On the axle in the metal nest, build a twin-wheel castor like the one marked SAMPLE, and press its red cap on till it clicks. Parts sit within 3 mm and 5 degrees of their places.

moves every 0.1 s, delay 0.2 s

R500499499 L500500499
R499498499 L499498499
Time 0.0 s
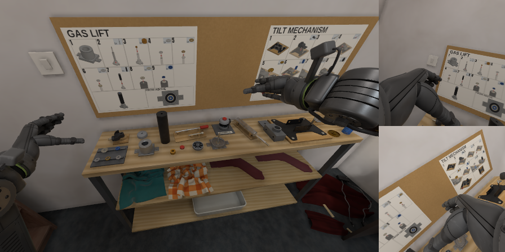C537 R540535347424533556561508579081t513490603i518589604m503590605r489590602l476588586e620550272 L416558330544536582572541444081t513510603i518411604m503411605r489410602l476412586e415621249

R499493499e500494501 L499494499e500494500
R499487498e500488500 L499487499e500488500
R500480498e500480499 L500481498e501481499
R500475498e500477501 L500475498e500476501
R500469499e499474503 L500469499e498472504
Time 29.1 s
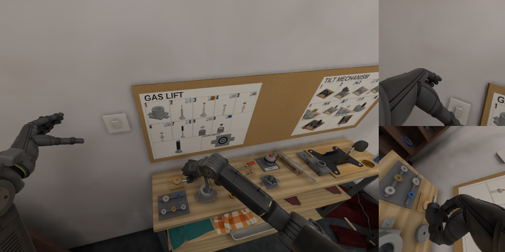C537 R503644352513592537404502529038t513511604i520561605m505561605r492535548l482535544e573616285 L416558330544536582572541444081t513510603i518411604m503411605r489410602l476412586e415621249

R566497483499506501500
R567499486498507500500e549473468
R568500490498507500500e545469470
R568500494499507500500
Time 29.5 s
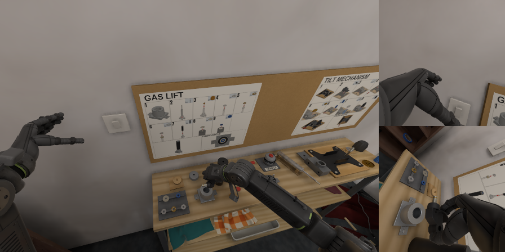C537 R529643345515593534407501538038t513511604i520561605m505561605r492535548l482535544e597608271 L416558330544536582572541444081t513510603i518411604m503411605r489410602l476412586e415621249

R568499499499507501500
R567499504499507501500
R567499509499507500500
R565499513499507500500
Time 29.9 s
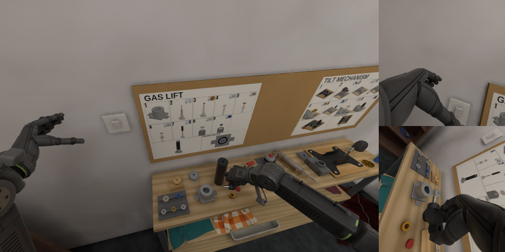C537 R553643344516594531411501545038t513511604i520561605m505561605r492535548l482535544e611594263 L416558330544536582572541444081t513510603i518411604m503411605r489410602l476412586e415621249

R564499518499507500500e515471498
R563499522500507500500t503524495m500488495r500501499l500501499e508481502
R562499525500507500500e503491505
R561500526500507500500
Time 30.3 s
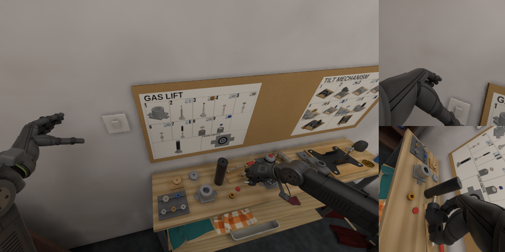C537 R576643351518594529415500552038t513511604i520561605m505561605r492535548l482535543e617583261 L416558330544536582572541444081t513510603i518411604m503411605r489410602l476412586e415621249

R556503526499506500500
R548508524499506500500
R535512518
R520515510500503500500
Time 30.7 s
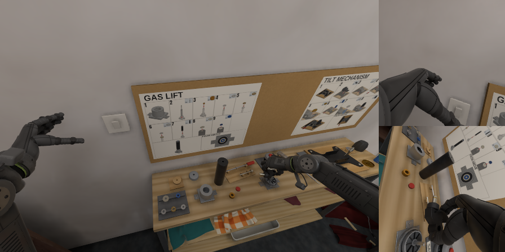C537 R595644359519594527419500558038t514510605i520560605m506560604r492536547l482536543e616583264 L416558330544536582572541444081t513510603i518411604m503411605r489410602l476412586e415621249

R508513504
hold
hold
hold
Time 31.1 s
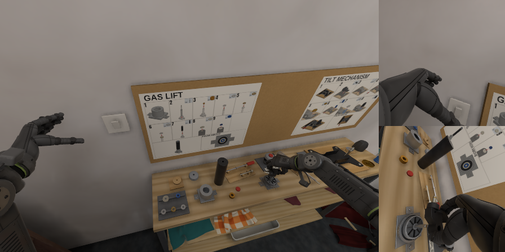C537 R603649363520595526421500561038t514510605i520560605m506560604r492536547l482536543e612589268 L416558330544536582572541444081t513510603i518411604m503411605r489410602l476412586e415621249

hold
Rt501524495i498488497m499489496r499501500
hold
R498499499
hold
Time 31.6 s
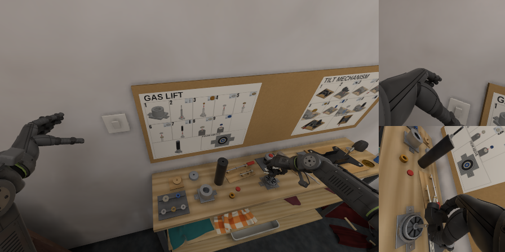C537 R602650363520595526421500561038t514510605i520560605m506560604r492536547l482536543e612589268 L416558330544536582572541444081t513510603i518411604m503411605r489410602l476412586e415621249

hold
hold
Rt500524495
hold
hold
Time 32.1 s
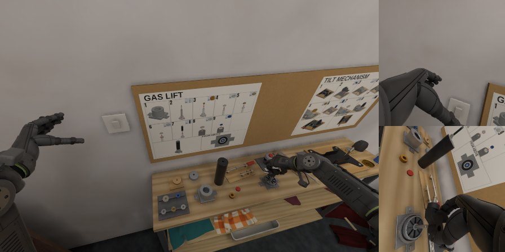C537 R602650363520594526421500561038t514510604i520560605m505560604r491536547l482536543e612589268 L416558330544536582572541444081t513510603i518411604m503411605r489410602l476412586e415621249

hold
hold
R498503500
R497508502499500500500
R496511502498500499500
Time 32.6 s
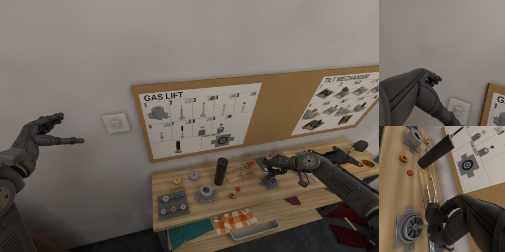C537 R602650363520594526421500561038t513510604i520560605m505560604r491536547l482536543e612589268 L416558330544536582572541444081t513510603i518411604m503411605r489410602l476412586e415621249

R497511502
R498509500
R499506499
R500505498
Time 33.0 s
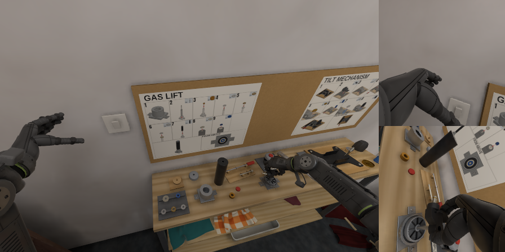C537 R601654364521595524421502561038t513510604i520560605m505560604r491536547l482536543e610592270 L416558330544536582572541444081t513510603i518411604m503411605r489410602l476412586e415621249

R500504499
hold
R499500499
hold
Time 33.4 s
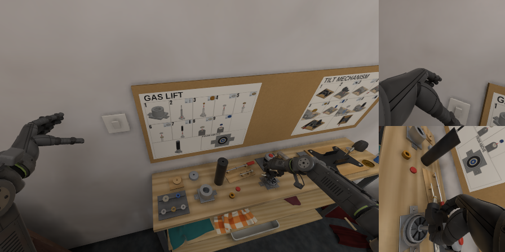C537 R601656364521595524421502561038t513510604i520560605m505560604r491536547l482536543e609593270 L416558330544536582572541444081t513510603i518411604m503411605r489410602l476412586e415621249

hold
hold
R499505499
R499511499
R499517499
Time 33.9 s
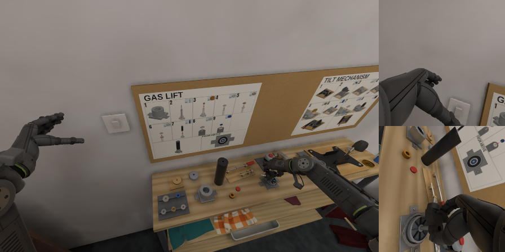C537 R601656364521595524421502561038t513510604i520560605m505560604r491536547l482536543e609593270 L416558330544536582572541444081t513510603i518411604m503411605r489410602l476412586e415621249

R499519499
R499518498
R499513499
R499507499t500524495m500488496
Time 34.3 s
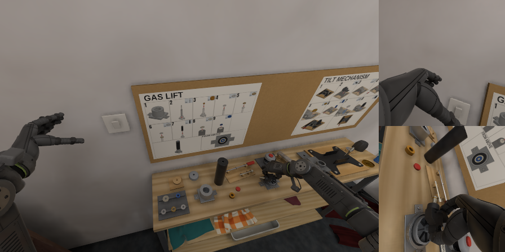C537 R601663364521595524421502561038t513510604i520560605m505560604r491536547l482536543e607596271 L416558330544536582572541444081t513510603i518411604m503411605r489410602l476412586e415621249

hold
hold
hold
Rt501518497i499491498m500491497
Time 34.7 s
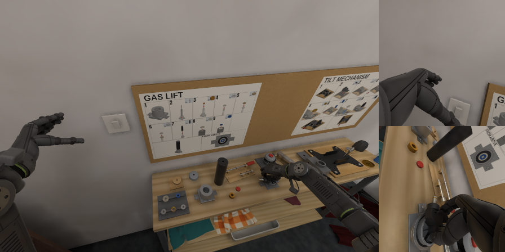C537 R601666364521595524421502561038t512510604i520560605m505560604r491536547l482536543e605598272 L416558330544536582572541444081t513510603i518411604m503411605r489410602l476412586e415621249

Rt500506499i500497499m500497499
Rt500499500i500501500m500501500
Rt500499500i500502500m500501500
Rt500499500i500502500m500502500
Rt500499500i500502500m500502500
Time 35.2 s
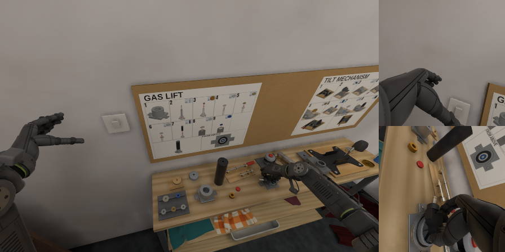C537 R601666364521595524421502561040t511508604i520561605m505561605r491536547l482536543e605598272 L416558330544536582572541444081t513510603i518411604m503411605r489410602l476412586e415621249

Rt500496500i500507500m500507500r500499501l500499501
Rt501492500i500513500m500512500r500500503l501498502
Rt501490500i500516500m500515500r500499504l500499502
Rt501494500i500511500l501499505
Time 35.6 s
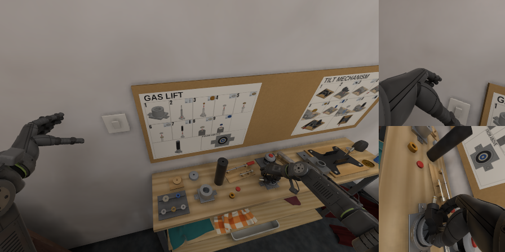C537 R601665364521595524421502561046t511506604i520564605m505565605r491536547l482535543e605598272 L416558330544536582572541444081t513510603i518411604m503411605r489410602l476412586e415621249

Rr500498504
Rr500499504l500500502
R500498499t500501500r500499503l500500501
R500492499l500500501
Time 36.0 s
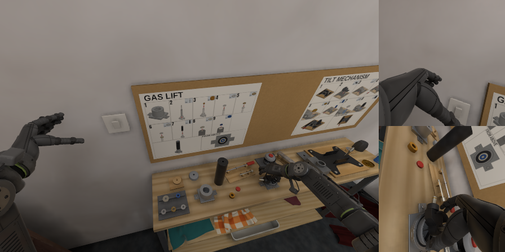C537 R601665364521595524421502561070t512498604i520580605m505579605r491535552l482533548e605598272 L416558330544536582572541444081t513510603i518411604m503411605r489410602l476412586e415621249

R500484499500501501500r500500501
R499471498499503502500l500500501
R497459498499505503500
R493448497498508505500
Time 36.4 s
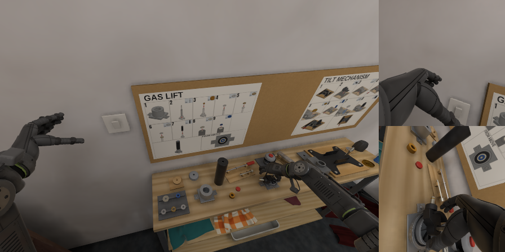C537 R601663364521595524421502561069t512498604i520580605m505579605r491534555l482533549e606597271 L416558330544536582572541444081t513510603i518411604m503411605r489410602l476412586e415621249

R487442496497511507500
R478442494497513509500e521461493
R468445492497514509500e518462495
R458452490497514509500
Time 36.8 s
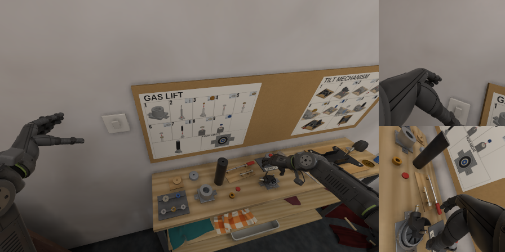C537 R599647363518596520427499568069t512499604i520580605m505580605r491534555l482533549e613588268 L416558330544536582572541444081t513510603i518411604m503411605r489410602l476412586e415621249

R450460489496513510500
R444470489496513510500
R441478490496513509500
R438486492497514509500
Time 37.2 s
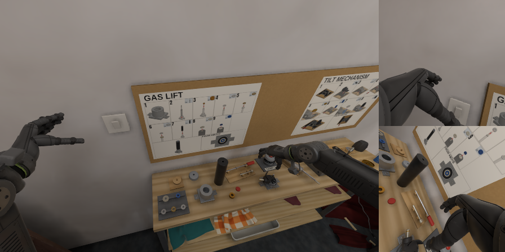C537 R586630360510598514440495580069t512499604i520580605m505580605r491534555l482533549e618576267 L416558330544536582572541444081t513510603i518411604m503411605r489410602l476412586e415621249

R437491495497514509500
R436495499497514510500
R436498503497513509500
R436502506497513509500
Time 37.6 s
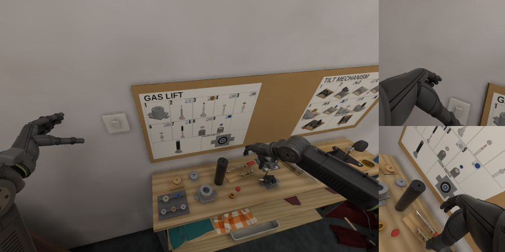C537 R564624358502600509455493589069t512499604i520580605m505580605r491534555l482533549e615583270 L416558330544536582572541444081t513510603i518411604m503411605r489410602l476412586e415621249

R436505509498513509500
R437508511498514509500
R439512513498514509500
R442518515497513509500
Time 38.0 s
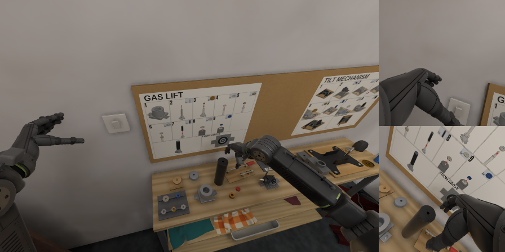C537 R542625360492600505471493595069t512499604i520580605m505580605r491534555l482533549e601599280 L416558330544536582572541444081t513510603i518411604m503411605r489410602l476412586e415621249

R444525516497513509500
R449533515497513508500
R455540514497514508500
R464548511498514508500
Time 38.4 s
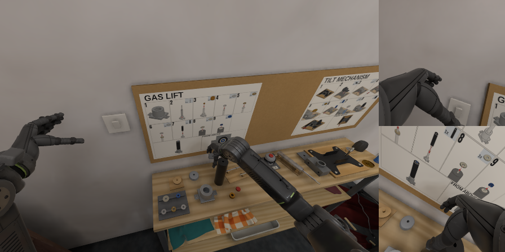C537 R520631365481598503488494599069t512499604i520580605m505580605r491534555l482533549e581610287 L416558330544536582572541444081t513510603i518411604m503411605r489410602l476412586e415621249

R473553508498513508500
R484553504498511507500
R493548501499509506500
R500537500
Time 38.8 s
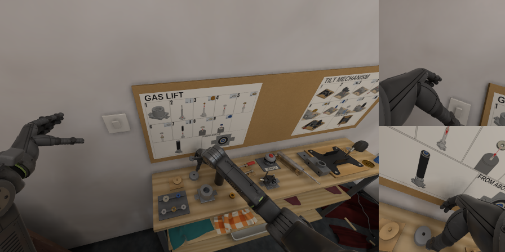C537 R505648370471596503507499600069t512499604i520580605m505580605r491534555l482533549e563618287 L416558330544536582572541444081t513510603i518411604m503411605r489410602l476412586e416621249

R502527499
R502515499500501500500
hold
hold
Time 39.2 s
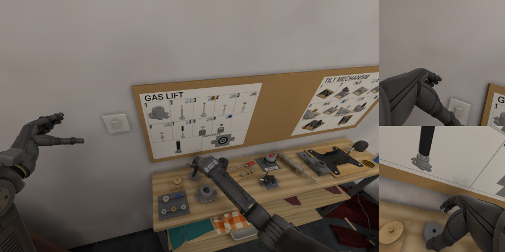C537 R503660371467594504513500599069t512499604i520580605m505580605r491534555l482533549e560620284 L416558330544536582572541444081t513510603i518411604m503411605r489410602l476412586e416621249

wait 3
R501500499
R502500499
hold
hold
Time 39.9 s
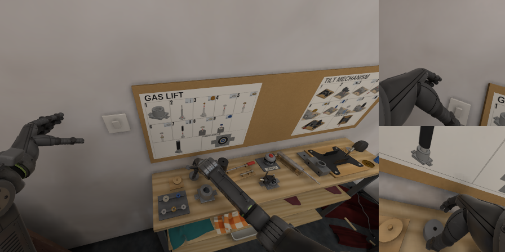C537 R503662371468595504514500599069t512499604i520580605m505580605r491534555l482533549e559620284 L416558330544536582572541444081t513510603i518411604m503411605r489410602l476412586e416621249

R501499499
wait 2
R501507500
R500515500
R500521500
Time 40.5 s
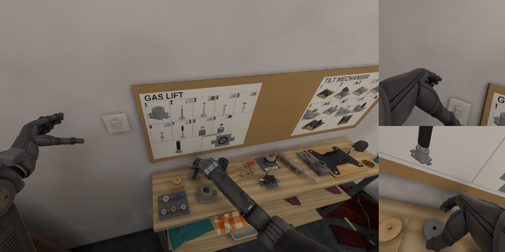C537 R504662371468595504514500599069t512499604i520580605m505580605r491534555l482533549e560620284 L416558330544536582572541444081t513510603i518411604m503411605r489410602l476412586e416621249

R500523499
R501521499
R500516499
R501509499
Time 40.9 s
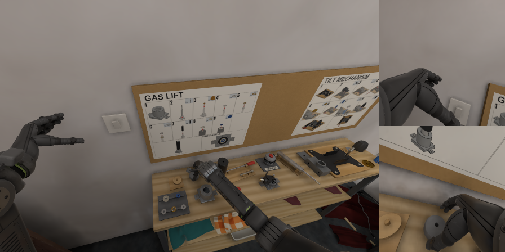C537 R504669371468595504514500599069t512499604i520580605m505580605r491534555l482533549e558621284 L416558330544536582572541444081t513510603i518411604m503411605r489410602l476412586e416621249

hold
Rm500501501
hold
hold
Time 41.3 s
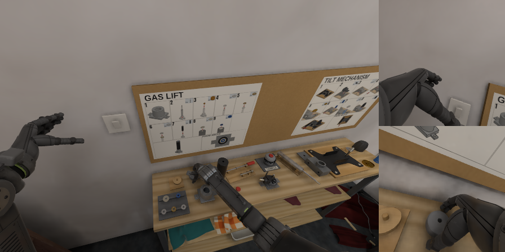C537 R504673371468595505514500599069t512499604i520580605m506580605r491534555l482533549e557621283 L416558330544536582572541444081t513510603i518411604m503411605r489410602l476412586e416621249

Rt500506500i500495500m499495500l501499501
hold
Rt500506500i500496500
Rt500506500i500496500m500495500
Rt500506500i500496500m500495500
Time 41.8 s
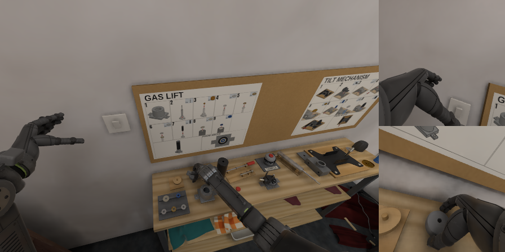C537 R504673371468595505514499599061t513503604i520576605m506578605r491534555l482533550e557621283 L416558330544536582572541444081t513510603i518411604m503411605r489410602l476412586e416621249

Rt500505500i500496500m500495500
Rt500505500i500495500m499495501
R500500499t500499500i500501500m499495501
Rt500499500i500501500
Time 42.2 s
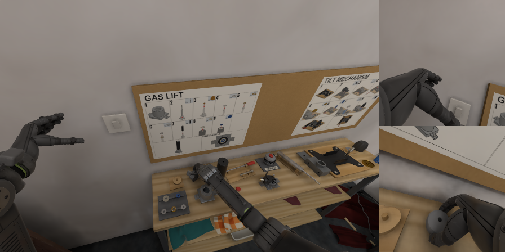C537 R504673371468595505514500599052t513509604i520572605m506575605r491534555l482532550e557621283 L416558330544536582572541444081t513510603i518411604m503411605r489410602l476412586e416621249

Rm499495500
Rm500495500
hold
Rm500495500
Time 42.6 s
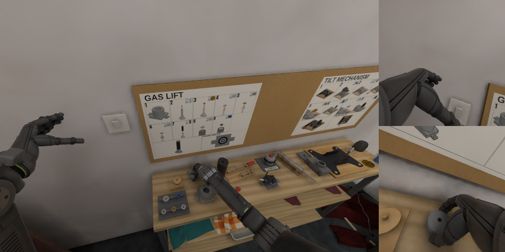C537 R504673371468595505514499599053t512508604i520573605m506572605r491534555l482532550e557621283 L416558330544536582572541444081t513510603i518411604m503411605r489410602l476412586e416621249

Rt500505500i500498500m499498500
Rt501514499i499494500m499494499r500500498l500500498
Rt501522497i499490499m499490498
R500497499t502522496i499489499m499488498r500500497l501500498
R500491499t501523496i499487499m499486498l501500498
R501480499r500500498
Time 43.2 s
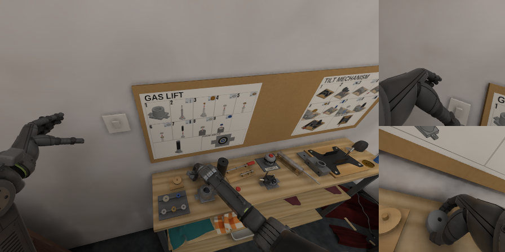C537 R504673371468595505514500599048t512511604i520571605m505571605r491534553l482533548e557621283 L416558330544536582572541444081t513510603i518411604m503411605r489410602l476412586e416621249

R502468499500501501500m500487498r500500498l500500498
R503455499500502501500r500500498l500500498e511496504
R505445498500503500500e512494507
R510439498500504500500t502524495m500488498r500500498l500501498e514492509
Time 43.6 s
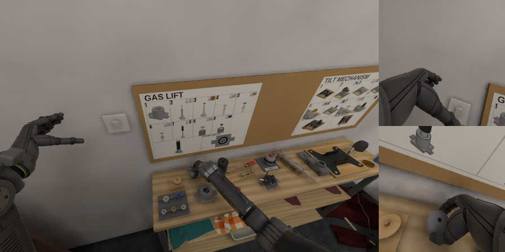C537 R504665371468594505514500599048t512510605i520570605m505570605r492534551l482533546e558621283 L416558330544536582572541444081t513510603i518411604m503411605r489410602l476412586e416621249

R515437498500504500500
R522439497500504500500
R528441496499504500500r500501499l500501499
R536446496500504500500e529484510
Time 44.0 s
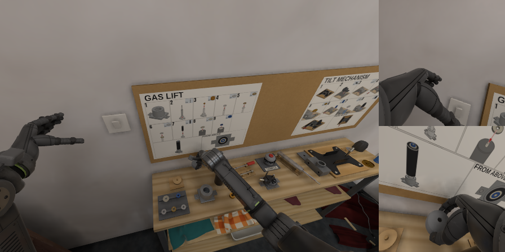C537 R508644371468594507519499598048t512511604i520571605m505570605r492533549l482534544e563619285 L416558330544536582572541444081t513510603i518411604m503411605r489410602l476412586e416621249

R543450496500504500500e549470514
R549457495500504500500e564457513
R555464494499504500500t501523495r500501499l500501499e569449507
R559471493499504500500e568445497
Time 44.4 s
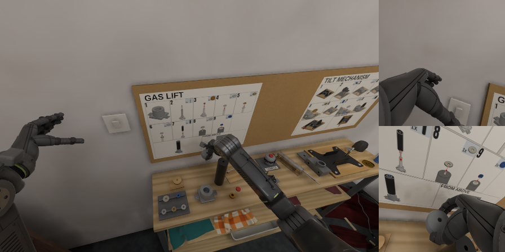C537 R521625370468594509524499597047t512511604i520571605m505571605r492534548l482534543e574613289 L416558330544536582572541444081t513510603i518411604m503411605r489410602l476412586e416621249

R562477492499504500500e565441489
R563482492499504500500e560439481
R565487492499505500500e551443475
R566492493499505500500
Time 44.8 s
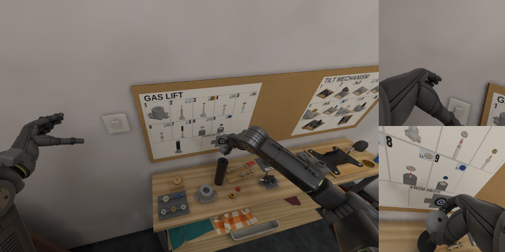C537 R541616367469594510529499596048t512511604i520571605m505571605r492535547l481535543e598595288 L416558330544536582572541444081t513510603i518411604m503411605r489410602l476412586e415621249

R565497493500505500500
R565501493500504500500
R564505492500504500500
R562509492500504499500
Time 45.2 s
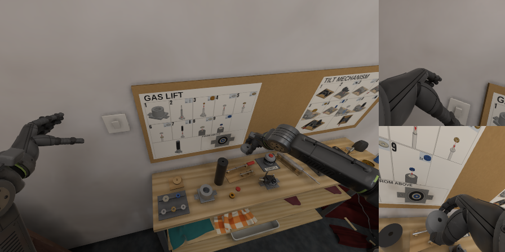C537 R564614365469594512535500594048t512511604i520571605m505571605r492535547l481535543e614575278 L416558330544536582572541444081t513510603i518411604m503411605r489410602l476412586e415621249

R560515493500504499500
R557524493500504500500
R553533494500505500500
R545542494500505499500
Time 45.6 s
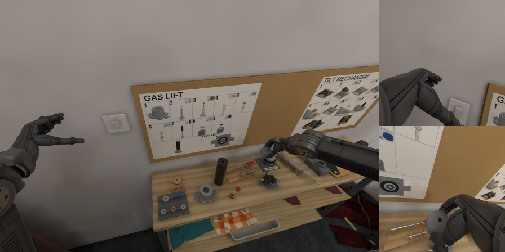C537 R589619363470594513539500592048t512511604i520571605m505571605r492535547l481535543e621553270 L416558330544536582572541444081t513510603i518411604m503411605r489410602l476412586e415621249

R536550494500505499500
R525552495500504499500
R515549497500504499500
R506541498
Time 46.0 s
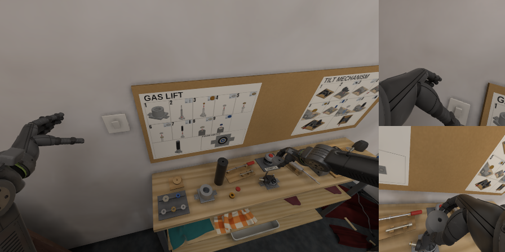C537 R602634362470594514544500590048t512511604i520571605m505571605r492535547l481535543e621555270 L416558330544536582572541444081t513510603i518411604m503411605r489410602l476412586e415621249

R501530498
R499518499
R499508499500501500500
R499502499
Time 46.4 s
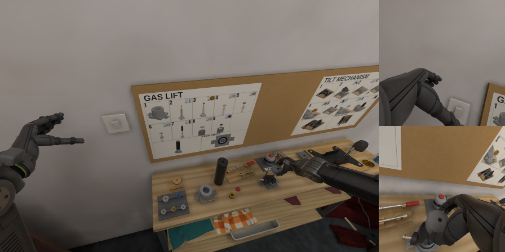C537 R605647361471595515546500589048t512511604i520571605m505571605r492535547l481535543e619567270 L416558330544536582572541444081t513510603i518411604m503411605r489410602l476412586e415621249

hold
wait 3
R498499499
R497498499
hold
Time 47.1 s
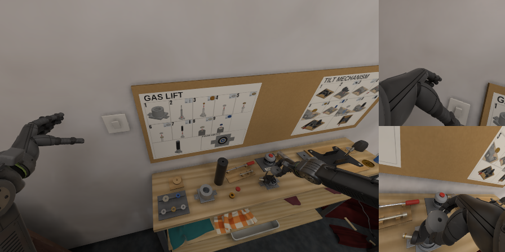C537 R605649361471595515547500588048t512511604i520571605m505571605r492535547l481535543e619570270 L416558330544536582572541444081t513510603i518411604m503411605r489410602l476412586e415621249

hold
hold
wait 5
R499504499
R498510499
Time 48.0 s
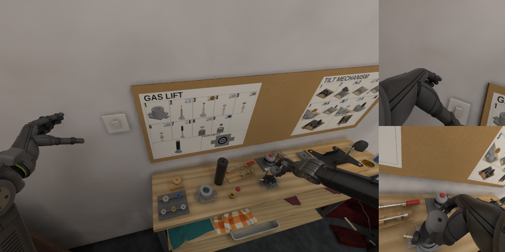C537 R605649361471595515547500588048t512511604i520571605m505571605r492535547l481535543e619570270 L416558330544536582572541444081t513510603i518411604m503411605r489410602l476412586e415621249

R498513499500500499500
R499513499
R499510499
R499507499
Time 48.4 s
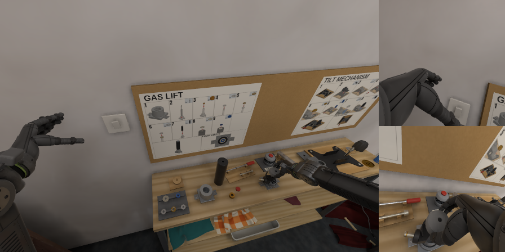C537 R604652361472595515547500588048t512511604i520571605m505571605r492535547l481535543e618572270 L416558330544536582572541444081t513510603i518411604m503411605r489410602l476412586e415621249

R499505499
R500505499
hold
hold
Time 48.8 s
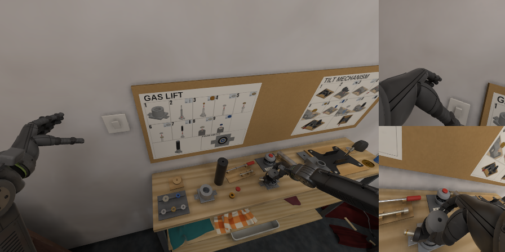C537 R604656362472595515547500588048t512511604i520571605m505571605r492535547l481535543e617576270 L416558330544536582572541444081t513510603i518411604m503411605r489410602l476412586e415621249

hold
hold
R499504498
R499508498
R499510499
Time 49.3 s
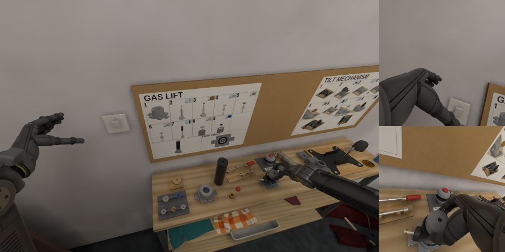C537 R605656362472595515547500588048t512511604i520571605m505571605r492535547l481535543e617577270 L416558330544536582572541444081t513510603i518411604m503411605r489410602l476412586e415621249

R499509499
R499506499
hold
hold
